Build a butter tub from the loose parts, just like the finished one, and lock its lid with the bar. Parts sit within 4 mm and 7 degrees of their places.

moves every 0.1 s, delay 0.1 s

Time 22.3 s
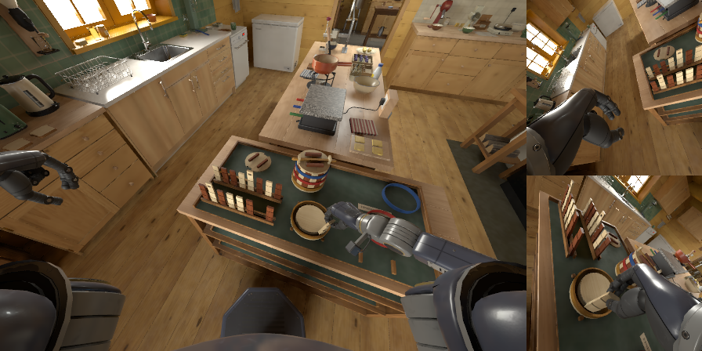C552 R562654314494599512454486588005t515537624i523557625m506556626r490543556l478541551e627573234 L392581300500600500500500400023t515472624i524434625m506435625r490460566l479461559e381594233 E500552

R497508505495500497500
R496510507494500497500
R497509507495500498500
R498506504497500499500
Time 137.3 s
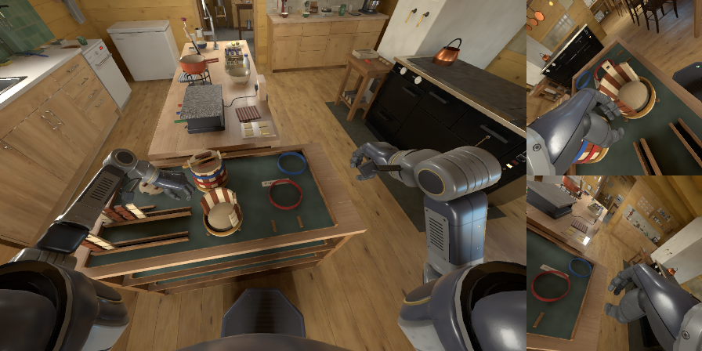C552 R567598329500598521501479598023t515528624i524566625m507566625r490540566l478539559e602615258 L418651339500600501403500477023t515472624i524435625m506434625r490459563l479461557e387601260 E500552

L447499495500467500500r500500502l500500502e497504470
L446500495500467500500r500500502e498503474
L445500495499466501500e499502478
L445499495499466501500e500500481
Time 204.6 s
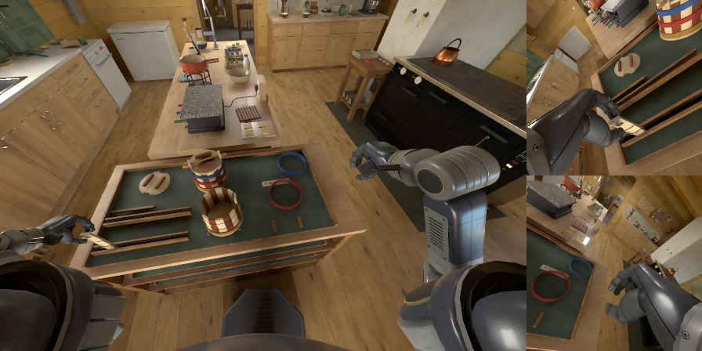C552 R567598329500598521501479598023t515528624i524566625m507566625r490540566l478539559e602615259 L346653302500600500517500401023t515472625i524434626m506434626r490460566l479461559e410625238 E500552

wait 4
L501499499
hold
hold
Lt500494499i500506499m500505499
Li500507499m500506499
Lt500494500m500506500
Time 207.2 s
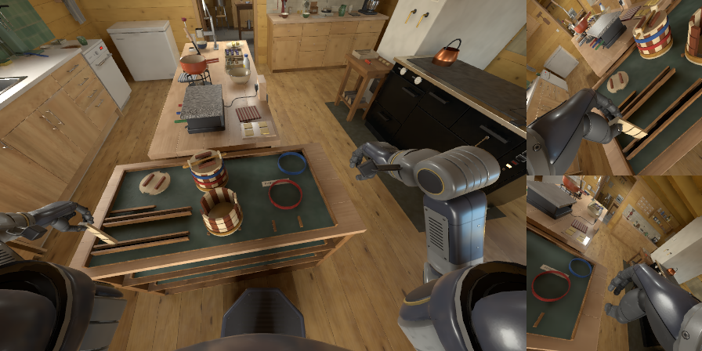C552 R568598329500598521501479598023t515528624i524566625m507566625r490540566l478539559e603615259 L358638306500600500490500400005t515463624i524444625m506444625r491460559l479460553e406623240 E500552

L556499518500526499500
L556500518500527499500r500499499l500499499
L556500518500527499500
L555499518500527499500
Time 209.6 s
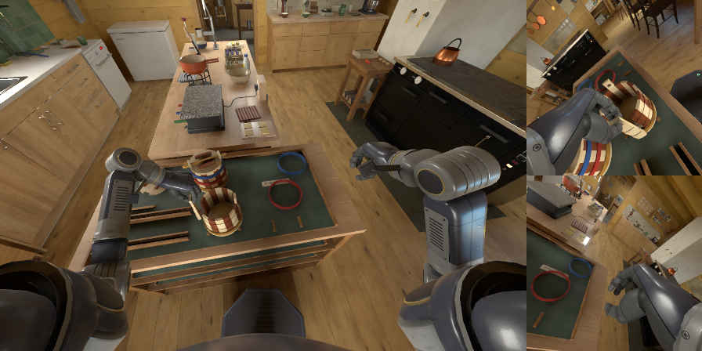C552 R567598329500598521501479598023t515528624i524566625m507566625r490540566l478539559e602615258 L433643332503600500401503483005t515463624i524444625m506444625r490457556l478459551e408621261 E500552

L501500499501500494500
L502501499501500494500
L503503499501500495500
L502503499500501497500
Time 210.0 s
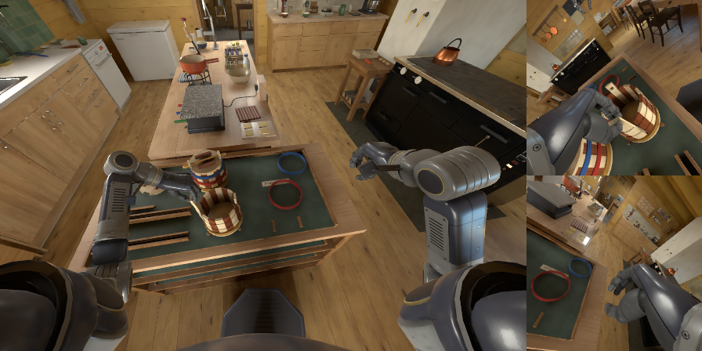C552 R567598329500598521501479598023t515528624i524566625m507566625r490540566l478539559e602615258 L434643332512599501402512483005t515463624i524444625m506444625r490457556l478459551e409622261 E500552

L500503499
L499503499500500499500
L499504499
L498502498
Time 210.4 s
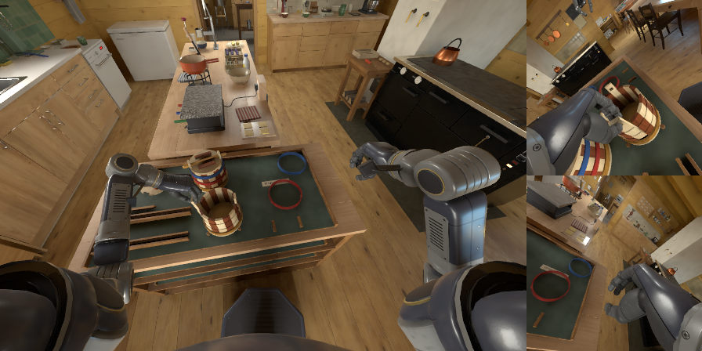C552 R567598329500598521501479598023t515528624i524566625m507566625r490540566l478539559e602615258 L434645332515599501402515484005t515463624i524444625m506444625r490457556l478459551e410623260 E500552

L497501498500500502500
L502504499500500504500
L508508501499500506500
L511510501499500506500
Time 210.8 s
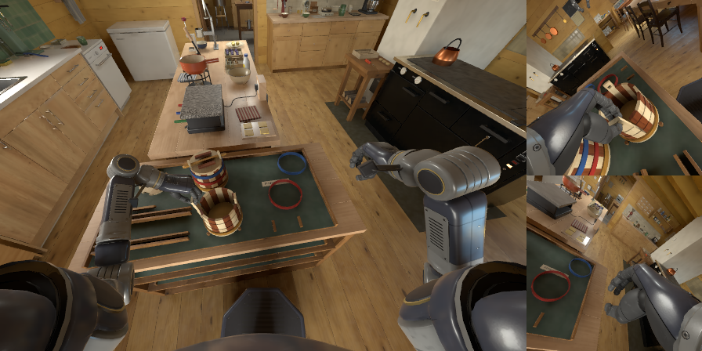C552 R567598329500598521501479598023t515528624i524566625m507566625r490540566l478539559e602615258 L434647332511599501402511484005t515463624i524444625m506444625r490457556l478459551e410623260 E500552

L510509500499500505500
L506506500500500503500
L502503500500500502500
hold
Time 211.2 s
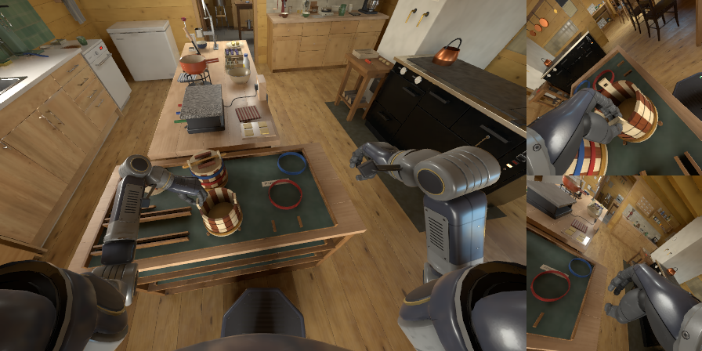C552 R567598329500598521501479598023t515528624i524566625m507566625r490540566l478539559e602615258 L437650333505600499401504484005t515463624i524444625m506444625r490457556l478459551e411624260 E500552

Li498507497
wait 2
Lt501495499i500503499m500503499
Lt500499500i501500500m500500501
Lt500501500i500498500m500498500
L500498498t500502500i500497500m500497500
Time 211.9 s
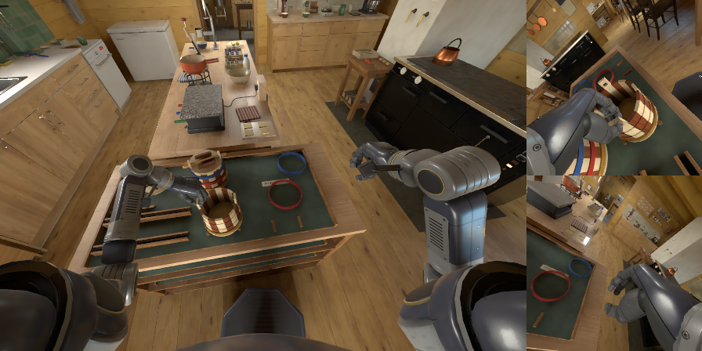C552 R567598329500598521501479598023t515528624i524566625m507566625r490540566l478539559e602615258 L437651333504600499401504484007t515465624i524443625m506443626r490457556l478459551e411624261 E500552

L500491499t500504499i500496500m500496499e495497502
L500482499t500508500i500492500m500492500r500501502l500501501e492494504
L500476499t500516500i500484500m500484500r500503503l501503503
L500474499t500513500r500502506l500502505
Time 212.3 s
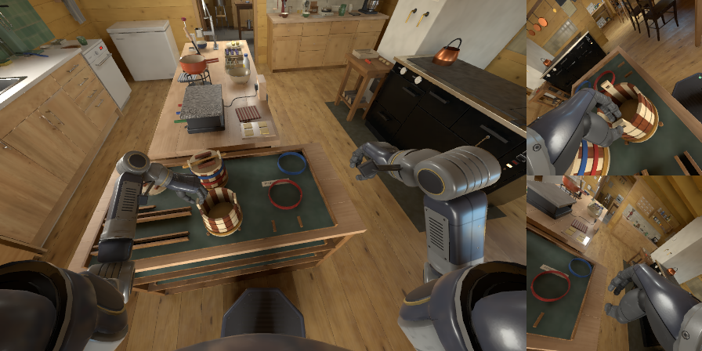C552 R567598329500598521501479598023t515528624i524566625m507566625r490540566l478539559e602614258 L437645333504600499401504484019t515470624i524437625m506437625r490458557l478459552e410622261 E500552

L500483498r500501504l500501503
Lt500503500l500500502
L500499499r500500502l501500502
hold
Lr500500502
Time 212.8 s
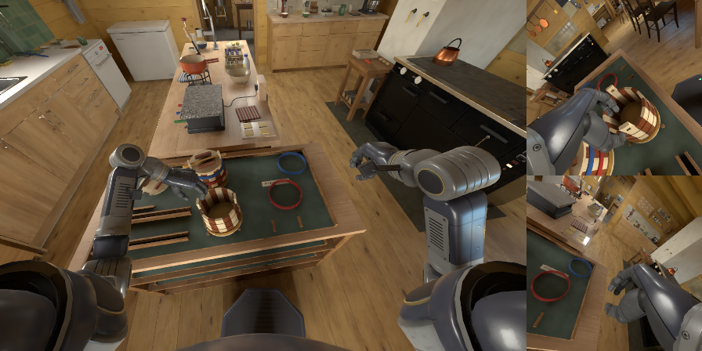C552 R567598329500598521501479598023t515528624i524566625m507566625r490540566l478539559e602615258 L437640333504600499401504484042t515482624i524425625m506425625r490459562l479461556e408621263 E500552

Lr500500502l500500502 B500499501
Lr500500502 B500491507
Lr500500502l500500502 B501477519
B502463532
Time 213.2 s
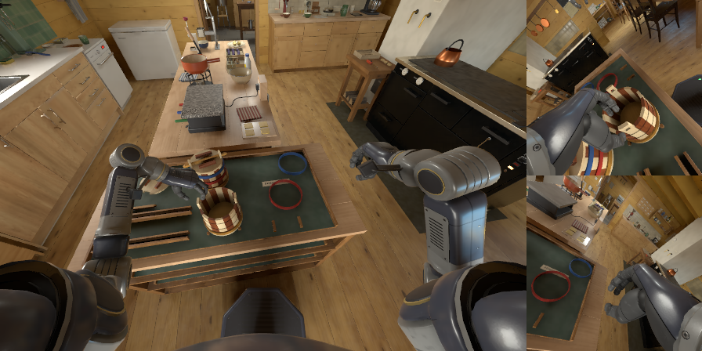C552 R568598329500598521500479598023t515528624i524566625m507566625r490540566l478539559e603615258 L438640333505600499401504484042t515482624i524425625m506425625r490459565l479461559e409621264 E500552

B503454540
B503451541
B503456537
B502467528
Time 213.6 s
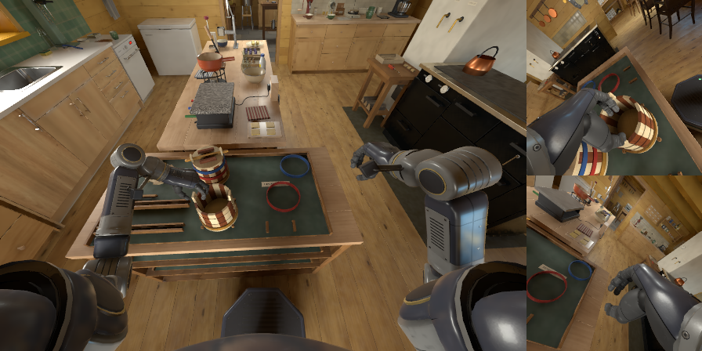C552 R568598329499598521501479598023t515528624i524566625m507566625r490540566l478539559e599615257 L437639333504600499401504484042t515482624i524425625m506425625r490459566l479461559e405621265 E500552

B501483515
hold
hold
L497500498
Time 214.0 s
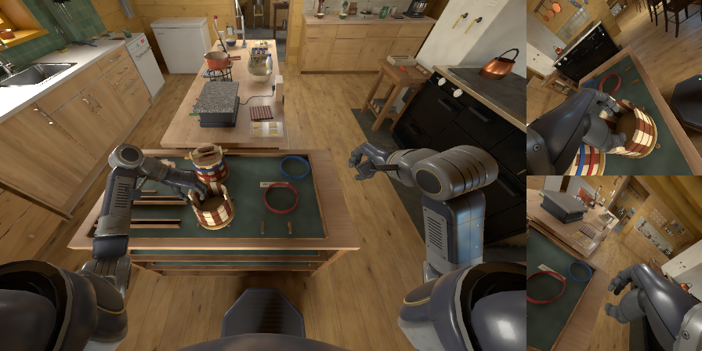C552 R566598329499598521500479598023t515528624i524566625m507566625r490540566l478539559e601614259 L436640332504600499401504484042t515482624i524425625m506425625r490459566l479461559e407620263 E500552

hold
hold
hold
hold
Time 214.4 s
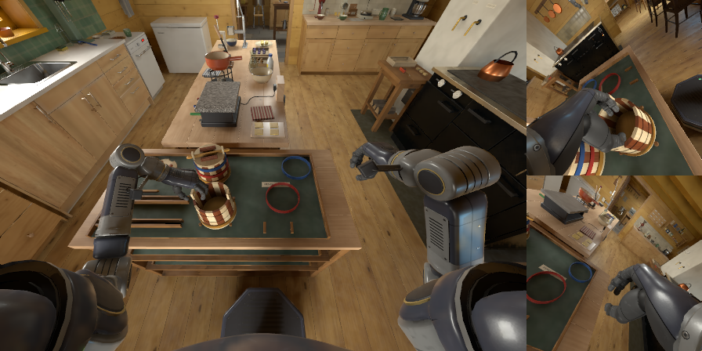C552 R568598329500598521501479598023t515528624i524566625m507566625r490540566l478539559e603615258 L437640333504600499401504484042t515482624i524425625m506425625r490459566l479461559e409621264 E500552

hold
hold
hold
hold
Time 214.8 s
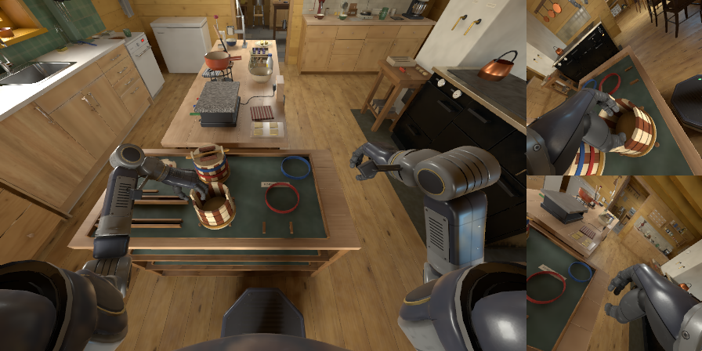C552 R567598329500598521501479598023t515528624i524566625m507566625r490540566l478539559e602615258 L437640333504600499401504484042t515482624i524425625m506425625r490459566l479461559e408621263 E500552

hold
hold
hold
hold
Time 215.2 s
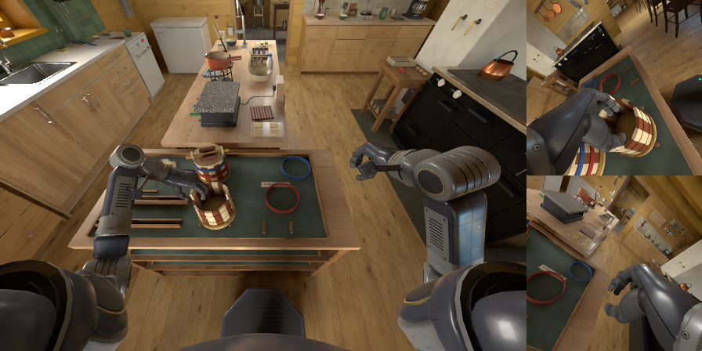C552 R567598329500598521501479598023t515528624i524566625m507566625r490540566l478539559e602615258 L437640333504600499401504484042t515482624i524425625m506425625r490459566l479461559e408621263 E500552

R495494508499501501500t500492500i500508500m500508500 L507494502499494499500
R489489519498501502500t500491500i500509500m500510500 L517489507499488499500
R480491535498501503500i500508500 L533492515498483498500
R472497548498502504500 L546497522497479497500
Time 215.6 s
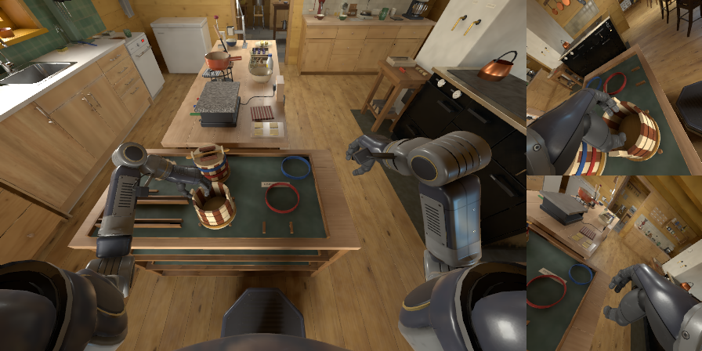C552 R564595335498598519502481598037t514521624i524573625m507573625r490540566l478539559e604611265 L442637335505600498404505472042t515482624i524425625m506425625r490459566l479461559e409621264 E500552

R469504553497502504500e487482543 L552499525497477497500
R469511552497502505500e484487535 L552500524497476497500
R476527540497503505500 L552499523498476497500
R484546526498503505500 L553499523498476497500
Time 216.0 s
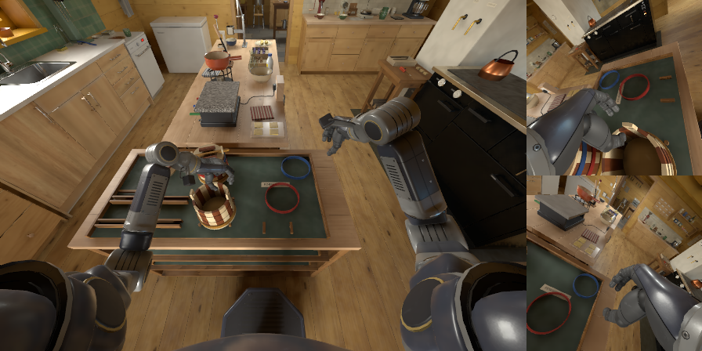C552 R551598357492599514506486599041t514519624i524575625m507576625r490540566l478539559e598603282 L464637345511599495420506441042t515482624i524425625m506425625r490459566l479461559e417623268 E500552

R493558512498502505500 L554499523498476497500
R499563502498502505500e488532470 L554501523498476497500
R501565499498502504500e488530467 L551510522497474497500
R501565499498502504500e485527469 L545521520497471497500
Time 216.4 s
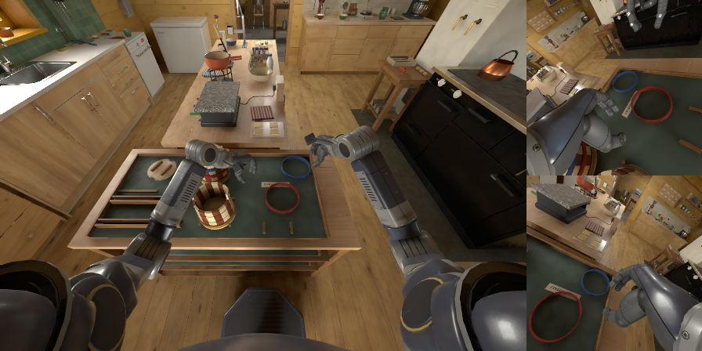C552 R548624362485598510510491599041t514519624i524575625m507576625r490540566l478539559e592614276 L488637356517598496446506416042t515482624i524425625m506425625r490459566l479461559e425623277 E500552

R500564499497502504500e484523472 L530538514497471497500
R500564499497502504500e484519476 L515551507497472497500
R500563499497502504500e484515480 L504558501498473497500
R500562498498502504500e486512484 L499559499498475497500
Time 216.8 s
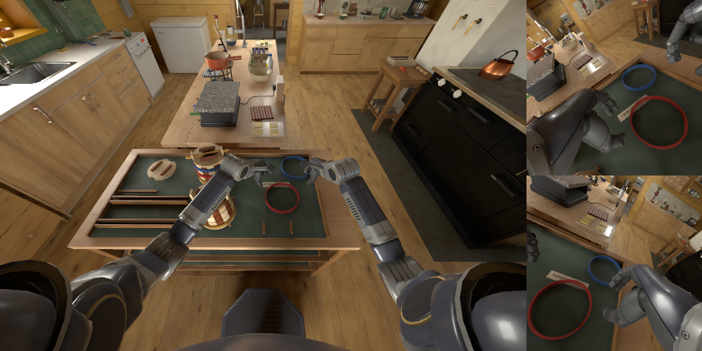C552 R548652362479598506513497599041t514519624i524575625m507576625r490540566l478539559e585624264 L499655362523597498485502401042t515482624i524425625m506425625r490459566l479461559e435625278 E500552

R500558498498502504500 L498555498498479498500
R500553499498502503500 L498548498498482498500
R500541500 L499536499499489499500
R500528499 L499525499
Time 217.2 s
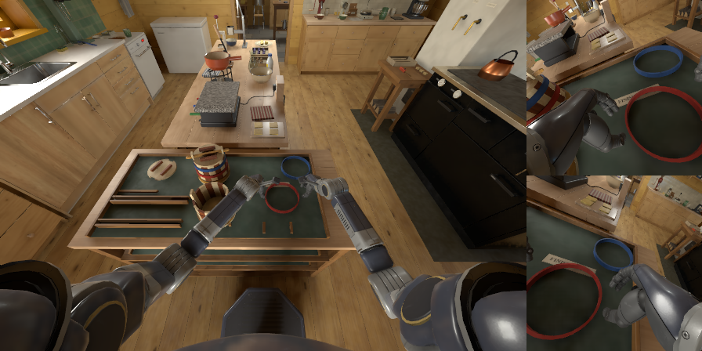C552 R548677362474597503516501599041t514519624i524575625m507576625r490540566l478539559e580628259 L499677362526597502514498401042t515482624i524425625m506425625r490459566l479461559e441629272 E500552

R500513499500500500500 L499512499
L499503498
hold
hold
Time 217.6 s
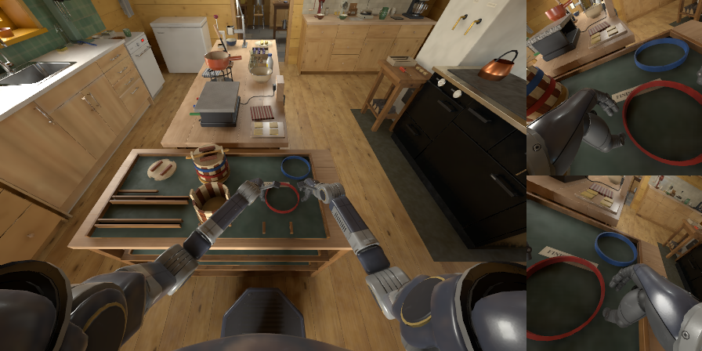C552 R548682362474597503516502599041t514519624i524575625m507576625r490540566l478539559e578629258 L499682362526597503516498401042t515482624i524425625m506425625r490459566l479461559e442629271 E500552

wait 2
R499499499
R498499500
L499499499
hold
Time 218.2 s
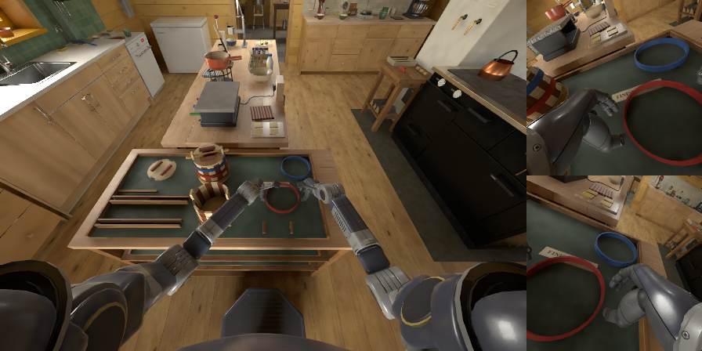C552 R547682362474597503516502599041t514519624i524575625m507576625r490540566l478539559e578629259 L499682362526597503516498401042t515482624i524425625m506425625r490459566l479461559e442629271 E500552

hold
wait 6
R500505499 L499506500
R500511499 L499511500
R498513499 L501513499
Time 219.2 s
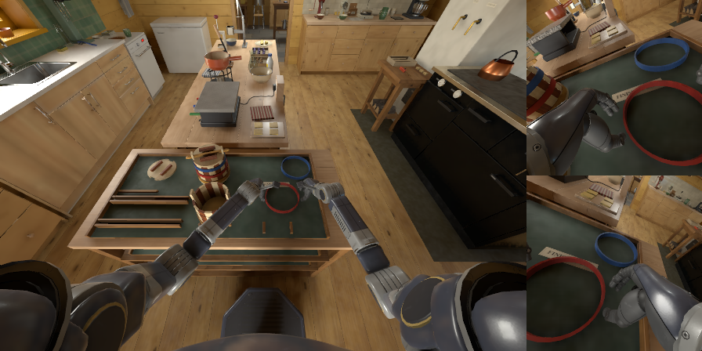C552 R547683362474597503516501599041t514519624i524575625m507576625r490540566l478539559e578629259 L499683362526597502516498401042t515482624i524425625m506425625r490459566l479461559e442629271 E500552

R497511499 L502511499
R496507499 L503507499
R494502499 L505502499
R494500499 L505502498
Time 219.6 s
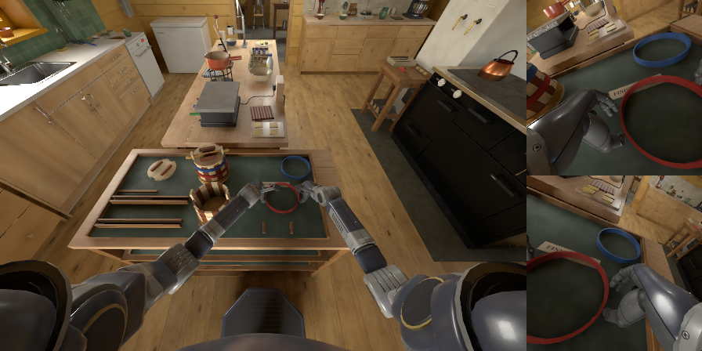C552 R547688362474597503516501599041t514519624i524575625m507575625r490540566l478539559e577629259 L500687363526597503516499401042t515482624i524425625m506426625r490459566l479461559e443629272 E500552

R495498499t501499500 L504499498
R497488499t503499500e504498502 L503489498m500498501e497498504
R497474499 L503475499
R497460499t504499500 L502460499t503500500
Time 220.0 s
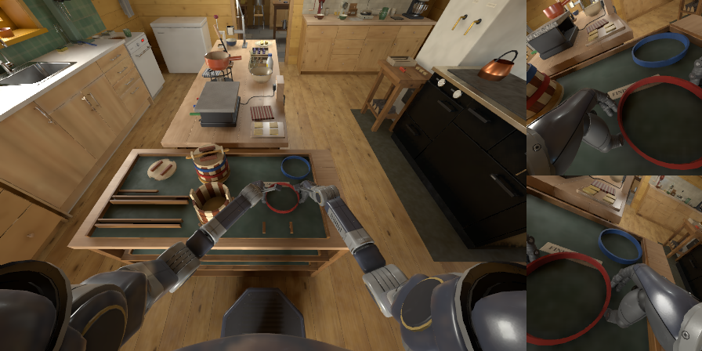C552 R545686362475597503516502599041t512519624i524575625m507575625r490540566l478539559e578629259 L501686362525597503516498401042t513481624i523424625m506425625r490459566l479461559e443629272 E500552

R497450498t505499500 L502450498t504500501
R497446498e511493509 L502446498m500501500
R497446498t506499501e513490513 L502446498t505500501
R496447499t506499501e512489516 L500447498i501501500
